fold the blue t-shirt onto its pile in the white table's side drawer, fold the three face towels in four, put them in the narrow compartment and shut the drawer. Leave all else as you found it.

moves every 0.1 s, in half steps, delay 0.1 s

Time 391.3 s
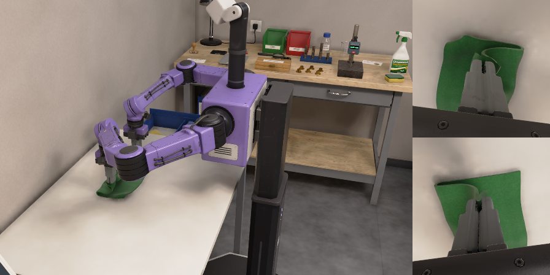C527 R430740667500600500595500469005e480668733 L412740612499600500405500531003e446672536

R532538491 L532538491e512518487
R519522493
hold
L502502499
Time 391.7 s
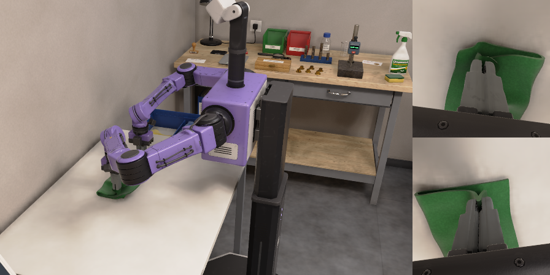C527 R434744666500600500595500469005e481670733 L416744611500600500405500531003e447674534

hold
hold
R504510499 L502508499
R507520498500498500500 L503516497
R509528497 L505524497500498500500
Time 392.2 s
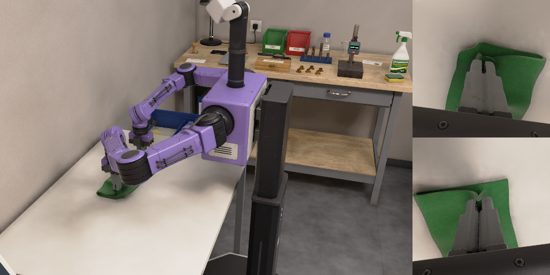C527 R434745666500600500595500469005e481671733 L417745610500600500405500531003e447674534

R511532497 L505526497
R511532497500498500500 L505526497
R511530497500496500500 L506526495501498498500
R509522498 L505520497
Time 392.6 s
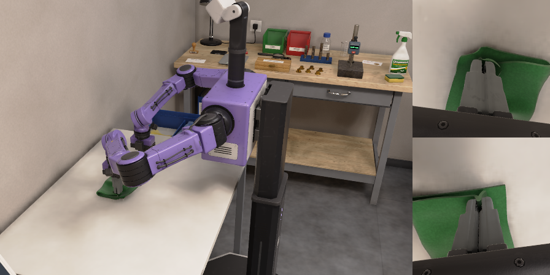C527 R436750665500600500596500471005e481673733 L417749610499600500405500530003e448675534

hold
hold
hold
hold
R504500499500500500504 L505500497500500500510
